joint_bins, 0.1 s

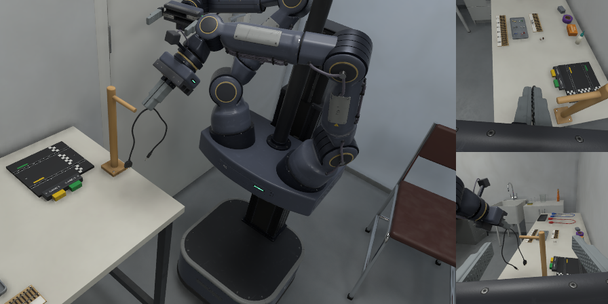R joints 54 -45 -26 127 62 89 76, 216 -332 373, 96 27 -7, 27 -96 -1, 110. L joints -40 34 27 85 112 -63 73, 458 -154 299, 71 -17 -68, -23 -97 0, 2. Torso joints 429. Camera 992 385 790, -68 -39 -63, -59 79 16

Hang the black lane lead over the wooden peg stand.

128 128 128 128 128 128 128 255 127 128 128 127 128 127 128 2 128
